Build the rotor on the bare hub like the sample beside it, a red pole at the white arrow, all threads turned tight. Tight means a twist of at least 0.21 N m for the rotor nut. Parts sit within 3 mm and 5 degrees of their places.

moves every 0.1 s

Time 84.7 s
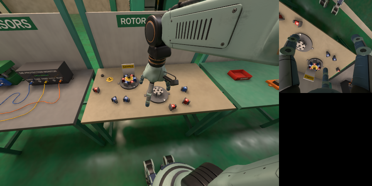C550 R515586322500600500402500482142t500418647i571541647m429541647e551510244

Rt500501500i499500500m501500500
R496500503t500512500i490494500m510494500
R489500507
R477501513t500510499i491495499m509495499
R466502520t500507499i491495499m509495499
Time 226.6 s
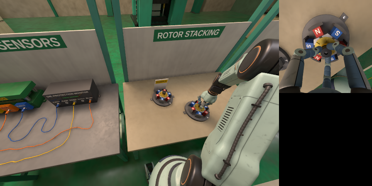C550 R619656347500600500526500403023t500482645i520500645m488516645e581534296

Ri454493466m531467465
Rt500524486i461492473m529473473
R501498499500498500500t500509496i486496494m510490494
R501498499500494500500t500499500i501500500m499500500
R501499499500487500500t500497500i502502500m498502500
R501499499500479500500t500496500i503502500m497503500
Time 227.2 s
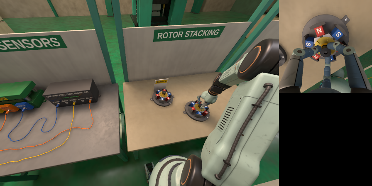C550 R620656347500600500540500408029t500478646i523501645m486517646e581534296

R500499500500468500500t500494500i505507500m492501500
R500500500500462500500t500493501i502510501m492498501
R500500500500475500500t500497501i500509501m493497501
Ri499506501
R500500500500499500500m498498500
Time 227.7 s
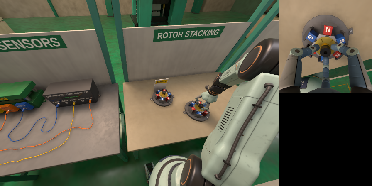C550 R620656347500600500573500432038t500473646i524512646m477515647e581534296

Ri500502500
R500500500500502500500t500505500i495499500m504496500
R500500500500509500500m504497500
R500500500500515500500t500505500m504497500
R500500500500512500500t500505500i496498500m505497500
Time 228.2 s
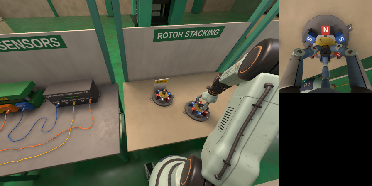C550 R620656347500600500563500422029t500478647i520511647m480511647e581534296

R500500500500506500500t500499500i496497500
R500500500500503500500t500501499i498499499m502499499
R500501500500503500500t500515493i482490490m517490490
R500501500500503500500t500528485i467482476m532482476
R499500500500504500500t500534478i459478464m540477464
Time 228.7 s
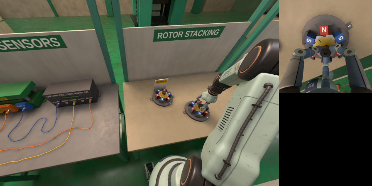C550 R620656347500600500557500418024t500481646i518509646m483511646e581534296

R500500500500511500500i460479465
R500499499500519500500
R500499499500522500500m537475465
R501499500500522500500i457485466m535473466
R501499500500514500500
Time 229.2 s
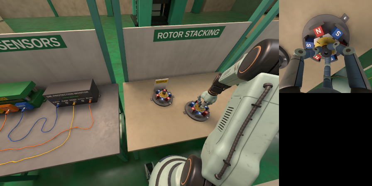C550 R619656347500600500527500404023t500482645i521501645m488516645e582534296

Ri455492467m532469466
Rt500530480i455493467m531467466
Ri454494467m531466465
Rt500524486i461492474m528473473
R501498499500498500500t500509496i487497494m510490494
R501498499500494500500t500499500i501500500m499501500
R501499499500487500500t500497500i502502500m498502500
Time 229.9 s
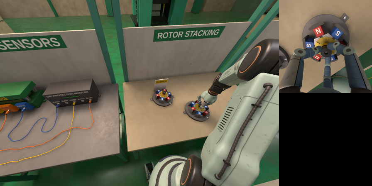C550 R619656347500600500530500405026t500481645i522501645m487516645e581534296

R501499499500479500500t500496500i503502500m497503500
R501499500500468500500
R500500500500463500500m498501500
R500500500500475500500i502502500m497500500
Ri501503500m497499500
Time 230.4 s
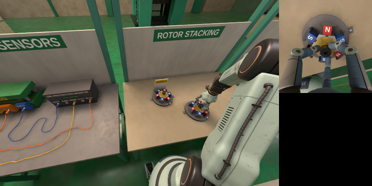C550 R620656347500600500572500431033t500477645i525503645m484519645e581534296

R500500500
hold
R500500500500501500500t500502501i494506501m499493501
R500500500500508500500
R500500500500514500500t500502501m501494501
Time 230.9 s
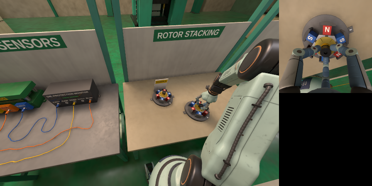C550 R620656347500600500567500426030t500478646i521511646m481512646e581534296

R500500500500511500500t500498500i496500500m503497500
R500500500500506500500i496499500m504497500
R500500500500503500500t500506498i493497497m508495496
R500500500500502500500t500521491i476487486m524486485
R500500500500502500500t500532482i464480471m536479469
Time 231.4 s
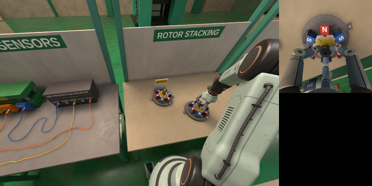C550 R620656347500600500560500420024t500480645i519509646m483510646e581534296

R500500500500504500500t500533479i460479466m539477464
R500500500501512500500
R500499499501519500500i461481467
R500499499500522500500m537475465
R501499500500521500500i458485467m535473466
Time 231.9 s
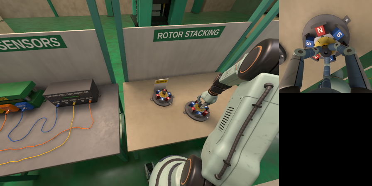C550 R619656347500600500535500406023t500482645i521503645m488514645e582534296

R501499500500514499500
Rt500530480i456490467m532469466
R501499499500501500500i456492467m531468466
hold
Ri455494467m531467465
R501498499500501500500
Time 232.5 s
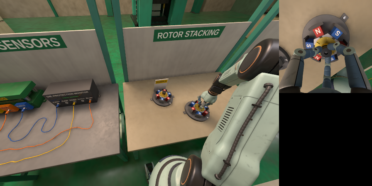C550 R619656347500600500527500404023t500482644i521502644m488515645e581534296

R501499499500507500500i455495468m530465465
R501499499500512500500
R501498499500509500500t501530480i454497468m529464466
hold
Rt501530480i454499468m528462465
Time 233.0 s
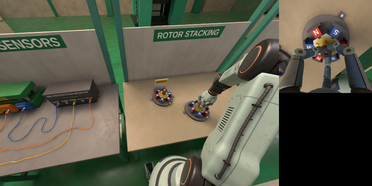C550 R619656347500600500517500401023t500482644i520501644m488516645e581534296

hold
R500499499500503499500t501530480i453501468m528461465
R500499499500508499500t501530480m527461465
R501499499500512500500t502530480i452502468m527460464
R501499499500509500500t502530480i452503468m527459464
Rt502530480m526458464
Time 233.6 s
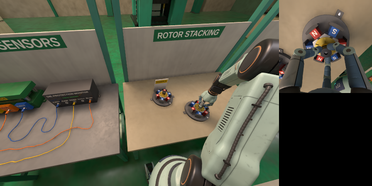C550 R620656347500600500507500400023t500482645i520501644m488516645e581534296

Rt502530480
Rt502530480m525457464
Rt501524486i458497473m527465469
R500498499t500509496i485497494m510486493
Rt500499500i501500500m499500500
R501497499500502500500t500497500i502502500m497501500
R501496499t500496500i503504500m495502500
R500491499t500482500i513515501m481507500
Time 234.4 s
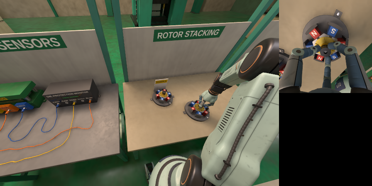C550 R620655347500600500505500400032t500476645i524503645m484518645e581534295

R499484500t500472500i518520501m474508500
R499472500t500481501i514516501m480504501
R499459498t500493501i507509501
R495450492
R490449485i500502500m499499500
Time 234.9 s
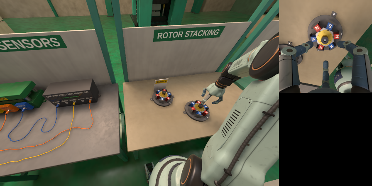C550 R618634344500600501505501400074t500455647i540522647m462523646e575526287

R484461476
R481474471
R483488475
R489496483
R495500492
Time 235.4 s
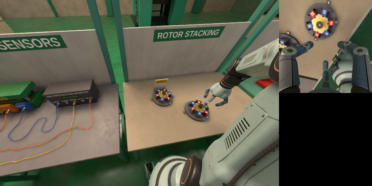C550 R610624333500600501505501400074t500455647i539522646m462522646e566516273

hold
hold
hold
hold
hold
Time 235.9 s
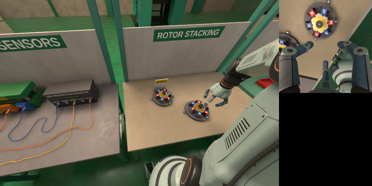C550 R610625332500600500505500400074t500455647i539522646m462522646e565516273

hold
hold
hold
hold
hold
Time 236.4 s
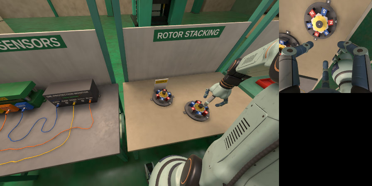C550 R610625332500600500505500400074t500455647i539522646m462522646e566516273

done
